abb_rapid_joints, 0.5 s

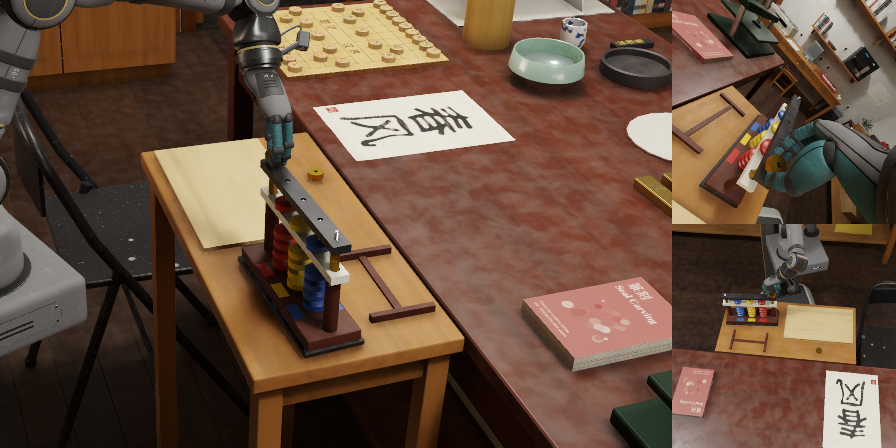R joints 14 18 4 90 -37 84 112, 440 -179 190, 0 1 -100, -41 -91 -1, 21, tips 13 22 105, 21 55 106, 5 56 105. Torso joints 461. Base. Camera -472 -1236 944, 60 60 -53, 74 -67 6
MoveAbsJ [14.0,18.0,3.8,89.6,-36.6,84.4,111.7], vmax, fine, tool0;
g_MoveTo 21.2;
Set_thumb [12.8,22.1,104.5];
Set_index [20.5,55.5,105.7];
Set_middle [5.2,56.4,105.3];
Set_torso [460.7];
Set_base [0.0,0.0,0.0];

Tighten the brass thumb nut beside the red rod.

MoveAbsJ [15.2,10.8,4.5,99.0,-39.6,72.2,98.8], vmax, fine, tool0;
g_MoveTo 24.9;
Set_thumb [13.1,19.9,104.8];
Set_index [20.7,58.1,105.7];
Set_middle [5.2,57.7,105.2];
Set_base [0.0,0.3,0.0];
